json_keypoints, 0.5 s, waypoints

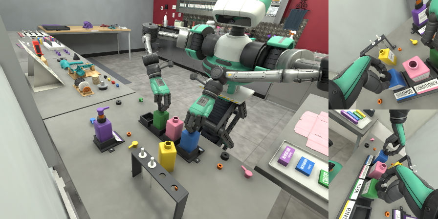R 431 -81 160, 0 0 -100, 19 98 0, 28, tips 14 24 124, 23 66 125, 6 67 125, -10 43 56, -22 42 51. L 435 109 157, 0 0 -100, -100 -9 0, 27, tips 16 -24 124, 24 -66 125, 6 -66 125, -11 -43 56, -22 -42 51. Base. Camera 901 392 561, -61 -59 -53, -73 68 8
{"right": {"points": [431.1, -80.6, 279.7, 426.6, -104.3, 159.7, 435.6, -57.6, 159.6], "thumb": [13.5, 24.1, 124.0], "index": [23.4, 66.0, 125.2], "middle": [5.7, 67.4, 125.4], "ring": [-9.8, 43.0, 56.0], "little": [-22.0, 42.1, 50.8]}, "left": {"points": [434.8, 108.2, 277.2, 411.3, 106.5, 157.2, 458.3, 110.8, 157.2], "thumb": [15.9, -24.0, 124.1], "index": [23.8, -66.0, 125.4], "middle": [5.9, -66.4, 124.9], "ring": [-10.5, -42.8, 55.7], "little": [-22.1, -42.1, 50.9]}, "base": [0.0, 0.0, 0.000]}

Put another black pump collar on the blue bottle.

{"right": {"points": [432.3, -81.1, 278.2, 418.6, -91.0, 158.3, 444.5, -71.3, 158.1], "thumb": [16.4, 43.8, 118.4], "index": [22.4, 56.2, 122.4], "middle": [6.0, 57.0, 121.6], "ring": [-9.9, 43.2, 56.0], "little": [-21.7, 42.1, 50.8]}, "left": {"points": [435.0, 108.5, 275.2, 422.4, 119.2, 155.2, 447.1, 98.2, 155.2], "thumb": [15.9, -45.1, 119.1], "index": [21.8, -53.1, 122.3], "middle": [5.8, -58.2, 122.0], "ring": [-9.8, -42.2, 56.1], "little": [-21.7, -42.0, 50.9]}, "base": [0.2, 0.3, 0.000]}
